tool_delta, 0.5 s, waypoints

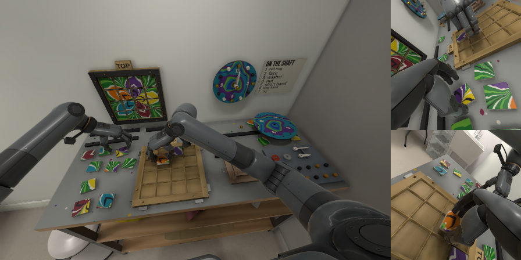R -136 492 353, -1 100 0, -99 -1 -13, 44, tips 17 13 124, 26 74 125, 6 74 125, -14 43 57. L -340 503 419, 0 100 -1, -92 -1 -39, 60, tips 17 -8 124, 27 -85 124, 6 -84 124, -13 -40 67. Base. Camera 547, 0 69 72, 100 0 0

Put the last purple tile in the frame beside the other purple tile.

R501500511500500500485t501512499i499494499m500494498r500500500 L500501516500500500501t500500500i500499500m500499500r500499500 B500500500
